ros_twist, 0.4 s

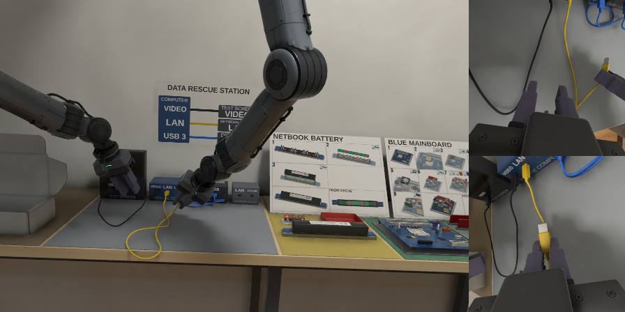R 315 -89 66, 54 52 -67, 9 -82 -56, 13. L 299 59 104, 33 -36 -88, -19 -93 31, 30. Base. Camera -668 -209 411, 98 -4 -19, -3 -100 5

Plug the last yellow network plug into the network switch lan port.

right_twist: {linear: {x: 0.124, y: -0.225, z: -0.013}, angular: {x: -0.71, y: 0.16, z: -0.07}}
right_gripper: {position: 0.000}
left_twist: {linear: {x: -0.005, y: 0.020, z: 0.000}, angular: {x: 0.14, y: -0.04, z: 0.00}}
left_gripper: {position: 0.030}
cmd_vel: {linear: {x: 0.000, y: 0.000}, angular: {z: 0.000}}
